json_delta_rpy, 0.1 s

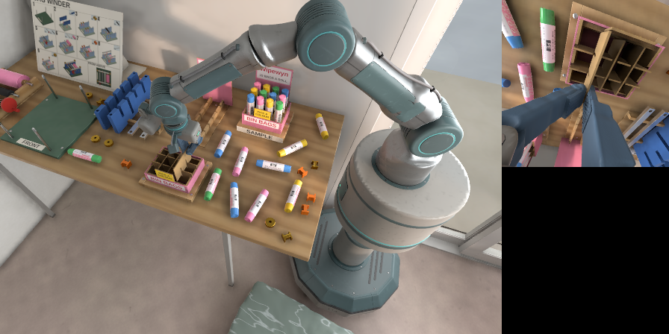R 667 177 101, 2 -18 -98, 100 0 3, 2. Base. Camera 293 681 827, 18 -56 -80, -94 -34 2

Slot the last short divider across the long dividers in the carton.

{"arm": {"position": {"x": 0.2, "y": 0.1, "z": -2.0}, "grip": 0.00}}
